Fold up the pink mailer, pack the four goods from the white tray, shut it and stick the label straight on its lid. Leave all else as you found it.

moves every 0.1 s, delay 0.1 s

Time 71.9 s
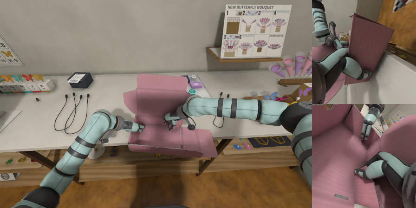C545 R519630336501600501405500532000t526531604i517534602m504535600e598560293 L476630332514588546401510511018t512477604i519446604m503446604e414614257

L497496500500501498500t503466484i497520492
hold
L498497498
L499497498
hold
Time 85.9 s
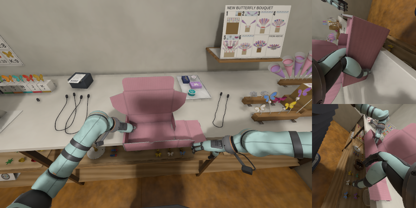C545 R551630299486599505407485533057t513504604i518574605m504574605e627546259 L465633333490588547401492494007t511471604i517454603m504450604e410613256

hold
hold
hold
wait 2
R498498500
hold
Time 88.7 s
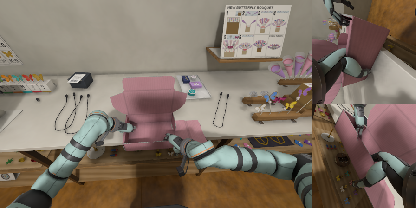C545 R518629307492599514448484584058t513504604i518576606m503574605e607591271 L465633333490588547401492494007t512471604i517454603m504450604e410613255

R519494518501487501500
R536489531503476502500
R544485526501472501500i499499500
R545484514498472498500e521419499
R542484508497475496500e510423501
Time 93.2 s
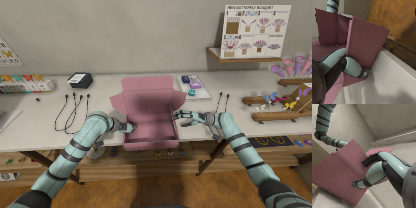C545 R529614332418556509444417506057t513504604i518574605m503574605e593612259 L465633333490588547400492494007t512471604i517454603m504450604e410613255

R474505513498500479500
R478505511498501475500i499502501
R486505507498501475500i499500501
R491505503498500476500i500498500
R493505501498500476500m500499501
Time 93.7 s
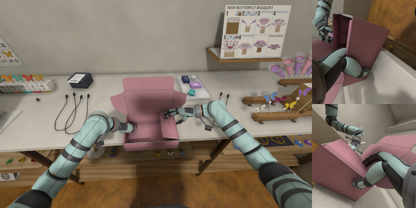C545 R521617337446584506417446509059t513504604i518576606m503575605e595604270 L465633333490588547401491494007t511472604i517454603m504450604e410613255

R493508501498500476500
R494508501498500480500
R496504500499500489500
R498501500500500496500
hold
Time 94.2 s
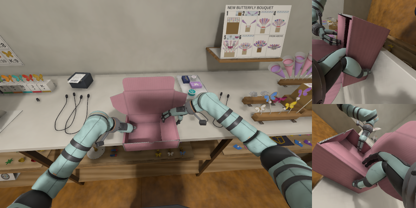C545 R520621337475597503404475511057t513504604i518574605m503574606e596594279 L465633333490588547401491494007t511471604i517454603m504450604e410613255

Rm501499500
hold
hold
R498506499501499493500t500505500i500495500m500500499
R497512498503499487500t500506500i500494500
R498510499506499489500i500494500
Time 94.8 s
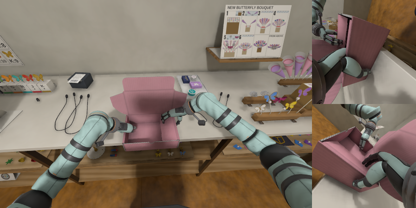C545 R519623337479598504403479510056t513505604i518573605m504574605e596594280 L465633333490588547401491494007t511472604i517454603m504450604e410613255

R500508499509498493500t500501500i500499500
R500508498512497496500t500507500i500497500m500498500
R501507498513496497500
R502505499514496498500t500507500i500495500m500496500
R502505499514496498500i500494500
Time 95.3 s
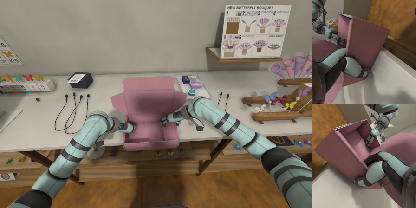C545 R520628337492597523400491502046t513512604i518569605m504573605e597595278 L465633333490588547401491494007t511471604i517454603m504450604e410613255

R501505498514496497500t500505499i500494500m500496500
R501504498513497497500i500494500m500497500
R501503499511498498500t500505499m500496500
R502502500508499500500t501506499i500494499
R502501500t501507499i500494499m500496500
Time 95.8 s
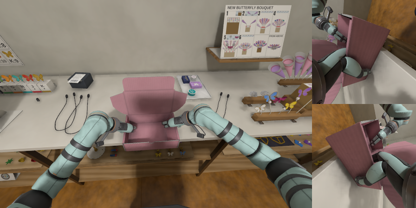C545 R521629337494589545400495495035t513517604i518563605m504567605e599599272 L465633333490588547401491494007t511471604i517454603m504450604e410613255

R502500500502500501500t501508499i500493499m500496500
R501499500501499501500t500507499i500492499m500496500
R501498500500499502500t500508499i500491499m500496500
R502498500499499502500t501509498i500491498m500496499
R502498500500499502500t501511498i500491498m500496499
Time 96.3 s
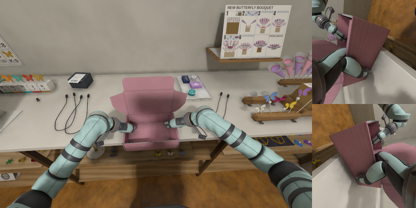C545 R523630337491588547400493494025t513523603i518559605m504561605e600600270 L465633333490588547401492494007t511471604i517454603m504450604e410613255

R502498501500499502500t501511498i499489498
R503498501500498503500i499488497m500498500
R503498500t501511497i499486496m500497499
R502498500500499502500t501512496i500484495m500496499
Rt501513496i500482495m500494499
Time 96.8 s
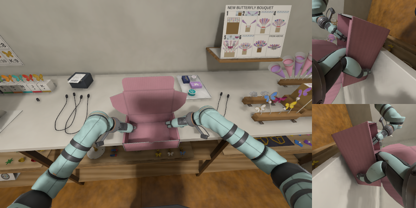C545 R524629337486587546401488492020t513527603i518559605m504559604e602600268 L465633333490588547401492494007t511471604i517454603m504450604e410613255

Rt501514496i499481495
Rt501515495i499481494m500494498
Ri499480494m500493498
Rt501516494i499479493
Rt501517494
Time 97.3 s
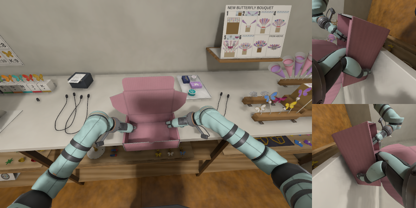C545 R524629337485587546401487491019t513527603i519559606m504558604e602600268 L465633333490588547401492494007t511471604i517454603m504450604e410613255

R502499500t501518493i498479492
R502499500500499501500t501519492i498478492m500493497
R502498501500499502500
R502498501500499502500t502520492i499477491m500492497
Rt502520491i500477491m500492497
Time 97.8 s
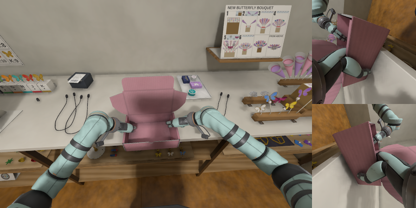C545 R524629337482587546402485490016t513529603i517557605m504557604e602600268 L465633333490588547401492494007t512471604i517454603m504450604e410613255

R501498500t503522490i500477490m500491497
Rt503523490i500478491m500492498
hold
Rt503523489i501483493m500496499
Rt501524488i496483492m500495498
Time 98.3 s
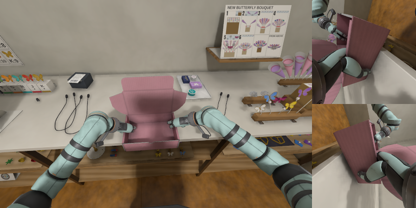C545 R525629337482587546402485490004t515532602i522548603m504550602e602600267 L465633333490588547400492494007t511471604i517454603m504450604e410614255

Rt500519492i496486494m500496499
R497502500500502496500t501506498i501494498m500499500
R496504500500504492500t502499500i504500500m500501500
R496501500500504492500t501499500i504501500
R497499500500503493500t501499500i503502500m500503500
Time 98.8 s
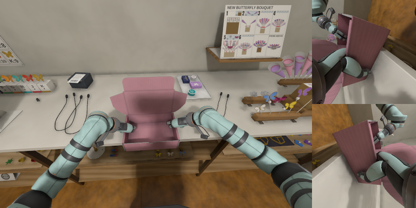C545 R524630337490588547401492494007t514530603i520548604m503550603e601600269 L465633333490588547401492494007t511471604i517454603m504450604e410613255

R498499500500502496500m500501500
Rt500500499
Rt500501499
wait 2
Rt498495502i496499502m500499503
R499499500500499502500
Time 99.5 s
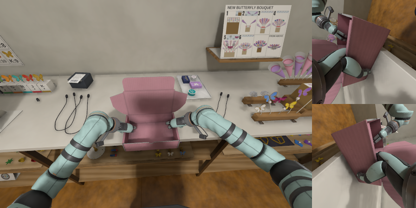C545 R524630337495588547400496496010t515528603i522550604m503552603e601599270 L465633333490588547401492494007t511471604i517454603m504450604e410613255

R499498500500498503500i497497501m500498502
R500498500500498503500i499493500m500495500
R500499500500498504500i500493499m500494499
R500499500500498504500i500497499m500494500
Rt500505499i499494498m500499499
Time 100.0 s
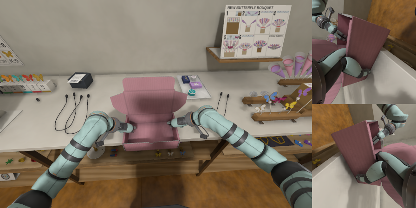C545 R524629337489588547401491493011t513523605i518547607m503548606e602599269 L465633333490588547401492494007t511471604i517454603m504450604e410614255

Rt501516495i498488495m500496497
Rt503526490i498481491m501493495
Rt504530485i498476487m501489494
Rm501490495
Ri498475487m500489495
R500500500t503526488i498478489m500490495
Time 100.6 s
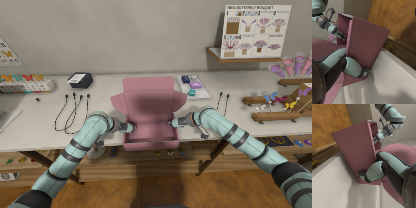C545 R524629337487588546401489492003t513529603i518545606m504546604e602600269 L465633333490588547401492494007t511471604i517454603m504450604e410613255

R500503500500501498500t503521491i498481491m500492496
R500505500500502497500t502517494i498484493m501494497
R500508500500502496500t502514495i499485494
R500511500500502495500t502513496i498487494m501495498
R501512501t503512497i498488495m501496499
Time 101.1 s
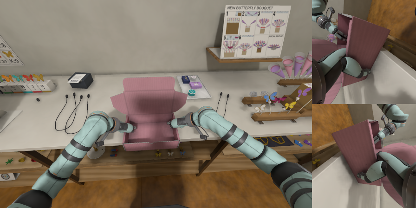C545 R524630337490588547400492494004t512529603i518544606m503546605e601600269 L465633333490588547401491494007t511471604i517454603m504450604e410614256

R501512502t504510497i501488495
R501509501i499489495m500497498
Rt503510497i501490496
hold
Rt503509497
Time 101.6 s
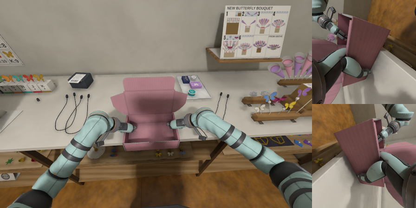C545 R524632337493588547400495495005t510528604i517544606m503546604e601600270 L465633333490588547401491494007t511471604i517454603m504450604e410614256

Rm501497499
hold
Rt503509498
Ri498491497
hold
Rt503511497i498490496 L497507501t502489496i500504499m500501499
R500501505t504516495i499486494m500495498 L497503504t503484494i500507498m500503499
R498496509t504516494 L496498509502500500500t503483494
